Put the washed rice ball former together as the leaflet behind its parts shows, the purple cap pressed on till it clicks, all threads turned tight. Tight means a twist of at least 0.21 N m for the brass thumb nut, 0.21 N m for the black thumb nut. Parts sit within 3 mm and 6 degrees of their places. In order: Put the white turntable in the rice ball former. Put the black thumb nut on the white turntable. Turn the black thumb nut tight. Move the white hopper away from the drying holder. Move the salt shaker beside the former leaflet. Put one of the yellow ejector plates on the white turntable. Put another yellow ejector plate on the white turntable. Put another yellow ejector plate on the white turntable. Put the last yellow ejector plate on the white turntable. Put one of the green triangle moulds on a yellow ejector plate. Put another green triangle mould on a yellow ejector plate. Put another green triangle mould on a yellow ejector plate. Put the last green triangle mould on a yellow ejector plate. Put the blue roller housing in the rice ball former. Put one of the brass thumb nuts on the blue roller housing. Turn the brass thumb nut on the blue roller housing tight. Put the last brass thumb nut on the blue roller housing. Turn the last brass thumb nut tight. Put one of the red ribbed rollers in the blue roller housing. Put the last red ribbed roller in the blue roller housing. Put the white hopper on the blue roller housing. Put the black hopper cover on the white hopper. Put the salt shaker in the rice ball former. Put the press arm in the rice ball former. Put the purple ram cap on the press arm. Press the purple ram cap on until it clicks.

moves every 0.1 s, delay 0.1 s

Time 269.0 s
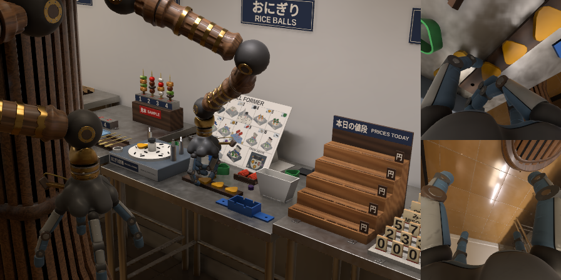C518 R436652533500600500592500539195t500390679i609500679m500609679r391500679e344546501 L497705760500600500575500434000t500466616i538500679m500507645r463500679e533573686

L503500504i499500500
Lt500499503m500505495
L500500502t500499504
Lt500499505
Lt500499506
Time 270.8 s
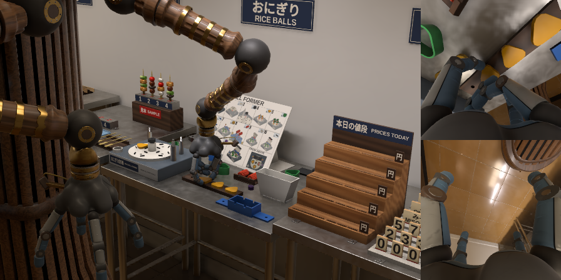C518 R436652533500600500592500539195t500390679i609500679m500609679r391500679e344546501 L498705761500600500575500434000t500466616i531500677m500507645r469500676e533572686

L499498501
L499495501
L500493501
L500491501
L499490501
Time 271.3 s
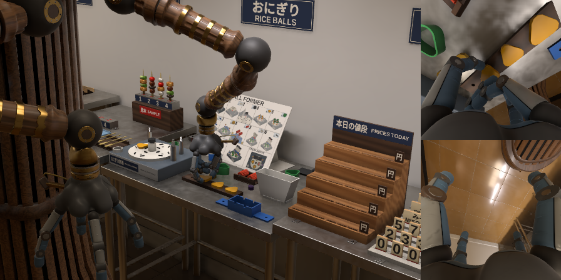C518 R436652533500600500592500539195t500390679i609500679m500609679r391500679e344546501 L498703761500600500575500433000t500465616i531500677m500507645r469500676e533571686

L497488501
L489485501500502500500
L478482500500504500500e499499495
L465479499500507500500e496506495
L456476499499509500500
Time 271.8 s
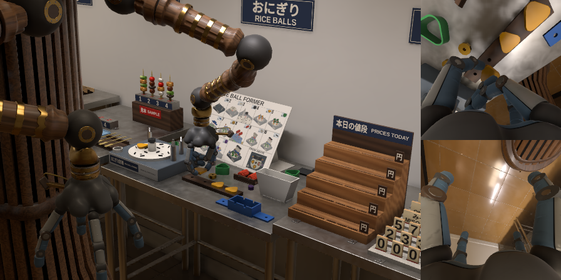C518 R436652533500600500592500539195t500390679i609500679m500609679r391500679e344546501 L492694760500600500572500430000t500465616i531500677m500506645r469500676e534569684

L450474500499510500500
L448474502500511500500
L447476507500511500500
L447479513499511500500
L448486524499511500500
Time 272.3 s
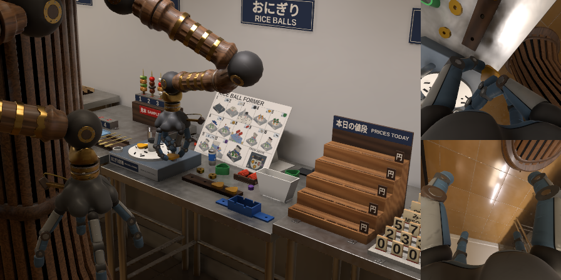C518 R436652533500600500592500539195t500390679i609500679m500609679r391500679e344546501 L464680762500600500556500417000t500465616i531500677m500507645r469500676e528581683

L452492534500511500500
L458499541499511500500
L464504545499511500500
L470508544500510500500
L475510540501509500500
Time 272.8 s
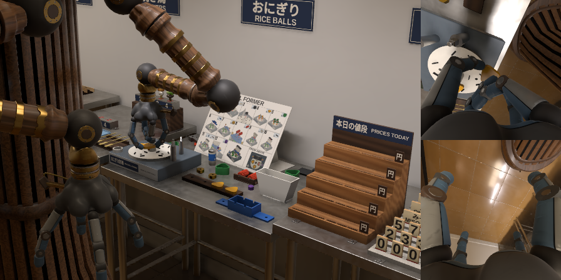C518 R436652533500600500592500539195t500390679i609500679m500609679r391500679e344546501 L440678782500600499537499407000t500465616i531500677m500506645r469500676e512608704

L480511534501508500500
L484513526501506500500
L490514517501503500500
L496513510
L498509504501501500500
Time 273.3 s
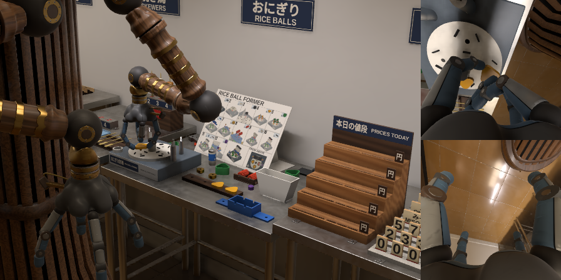C518 R436652533500600500592500539195t500390679i609500679m500609679r391500679e344546501 L432685796499600499526499403000t500465616i531500677m500507645r469500676e497621716

L499505501
hold
hold
hold
L500501501502499500500
L501503500505499500500
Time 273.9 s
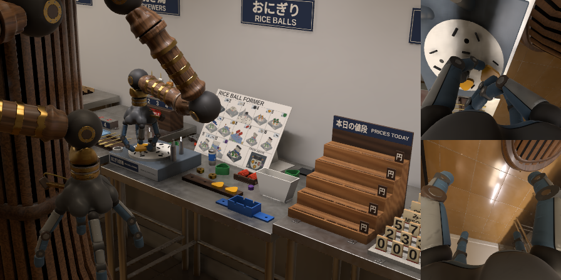C518 R436652533500600500592500539195t500390679i609500679m500609679r391500679e344546501 L432687797499600500525500403000t500465616i531500677m500507645r469500676e497621716

L501504499505499501500
L501504499
L500505500501500500500
L499506501
L499505501
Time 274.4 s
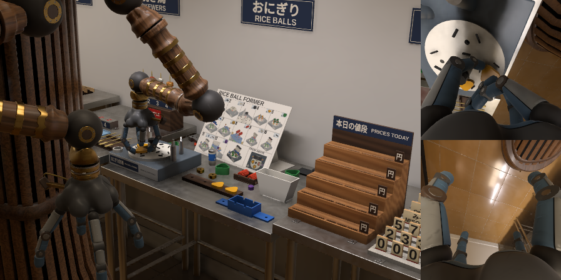C518 R436652533500600500592500539195t500390679i609500679m500609679r391500679e344546501 L432689796499600506526506404000t500466616i531500677m500506646r469500676e499619713

L499503501
hold
hold
Lt500501504i504500500m500505495r496500500
hold
Lt500500505i504500499r496500499
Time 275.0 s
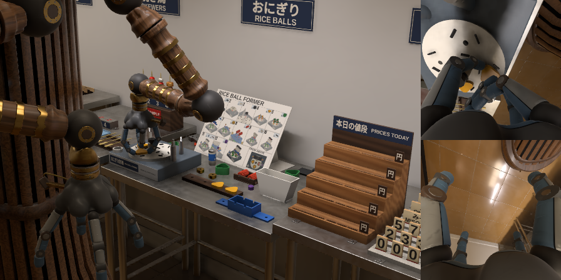C518 R436652533500600500592500539195t500390679i609500679m500609679r391500679e344546501 L432690796499600506526506404000t500465616i532500677m500507645r468500676e499619713

Lt500500505i504500499r496500499
Lt500501502i506500501r494500501
Li505500502r496500502
Li502500502r499500502
Li501500501r500500501
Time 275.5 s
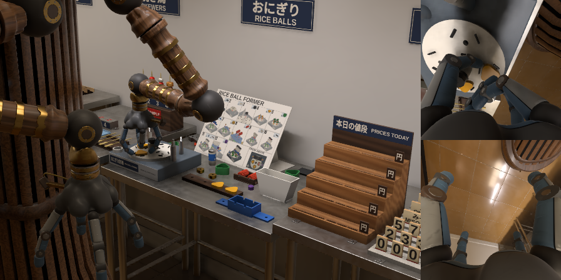C518 R436652533500600500592500539195t500390679i609500679m500609679r391500679e344546501 L432690796499600506526506404000t500467616i539500677m500508645r461500677e499619713

Lt500500503i500500501m500505495r500500501
Lt500499504r499500501
Lt500499505
Lt500499506
hold
L500495501
L500488500t500501502m501505495
L504482494499499500500m501505495
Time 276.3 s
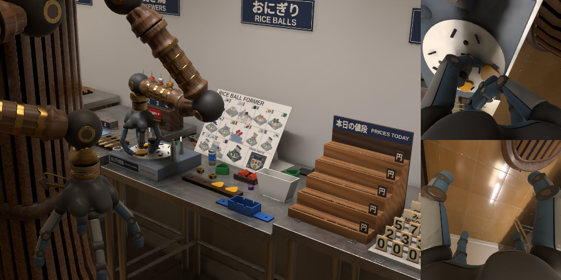C518 R436652533500600500592500539195t500390679i609500679m500609679r391500679e344546501 L432689796499600506526506404000t500466616i540500679m499507645r460500679e499619713

L509479486499497500500
L518479473499494500500
L526482461499492500500t500500503m500505495
L531486455499491499500t500499504
L533489452498490499500t500499505e536452460
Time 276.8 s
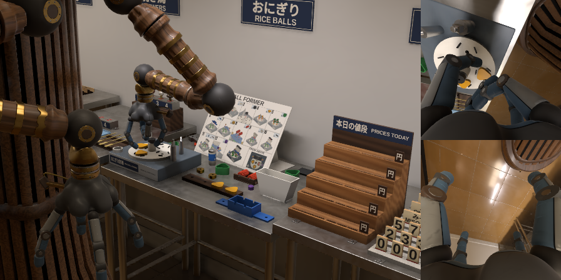C518 R436652533500600500592500539195t500390679i609500679m500609679r391500679e344546501 L440678784498600506534506406000t500467615i540500679m500508644r460500679e510610703

L536493453498490500500e533446457
L540497457498490500500t500499506
L546503464498490500500
L550508470498490500500t500500502m500505495
L553513478498491500500m500505495
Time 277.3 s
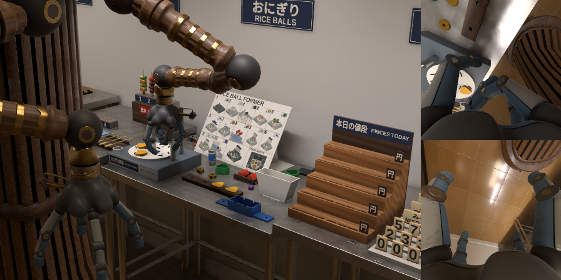C518 R436652533500600500592500539195t500390679i609500679m500609679r391500679e344546501 L462675759499600504552504415000t500466616i540500679m500507645r460500679e527581680

L555517485498491499500t500501502
L556521491498490499500
L555523495499490499500t500500503e512469504
L551523497500491499500t500499504m501505495e504484497
L544522498500492499500t500499505e491507483
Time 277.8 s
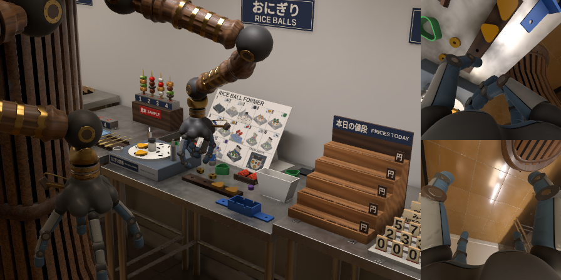C518 R436652533500600500592500539195t500390679i609500679m500609679r391500679e344546501 L493686751499600500567501426000t500467615i540500679m499508644r460500679e534559674

L534522498499494499500t500499505e487519483
L525521498499496499500e492515493
L515518500500498499500t500501502m500505495e491516493
L508515501500499499500m500505495e487520489
L502510501e490515492
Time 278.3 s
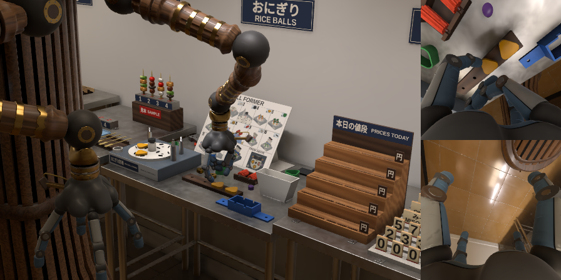C518 R436652533500600500592500539195t500390679i609500679m500609679r391500679e343546501 L511697749500600500574500433000t500466616i540500679m500507645r460500679e529565669

L499505501e496506496
L499502501t500499503m500505495
L499501501500500500500t500499504
Lt500499505
Lt500499505
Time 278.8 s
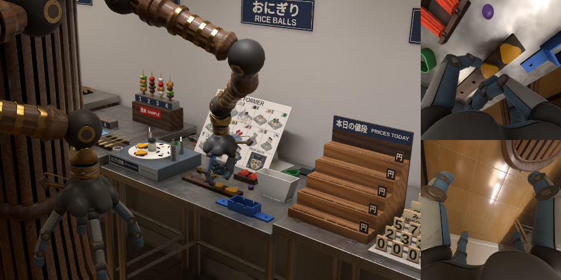C518 R436652533500600500592500539195t500390679i609500679m500609679r391500679e344546501 L511700749500600500575500433000t500466615i540500679m500508644r460500679e527569667

Lt500499506
hold
Lt500501502i498500500m500504499r503500500
Lm500505495
hold
hold
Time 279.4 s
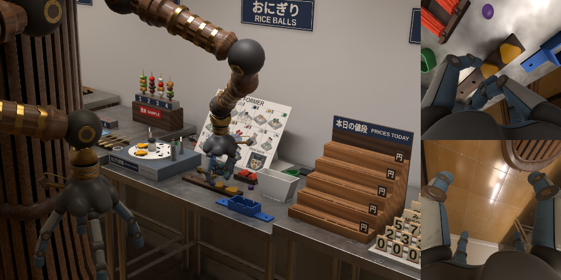C518 R436652533500600500592500539195t500390679i609500679m500609679r391500679e344546501 L511700749500600500575500433000t500467616i539500679m500507646r462500679e527569667

Lt500499503m500505494
Lt500499504
Lt500499505
Lt500499506
Lt500500505
Lt500501502m500504495
Lm500505496
hold
Lt500500503m501504496
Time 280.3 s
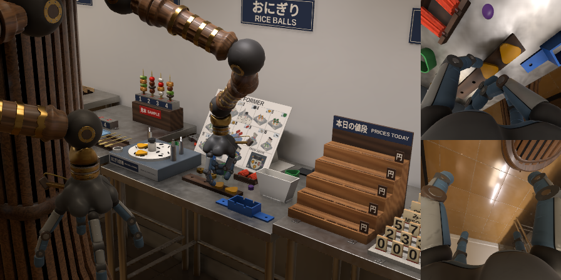C518 R436652533500600500592500539195t500390679i609500679m500609679r391500679e344546501 L511700749500600500575500433000t500467615i538500678m499508644r463500679e527569667

L498500501m501505495
L491504505t500499504
L485509509t500499505
L487510508
L493508505t500499506
L497507503
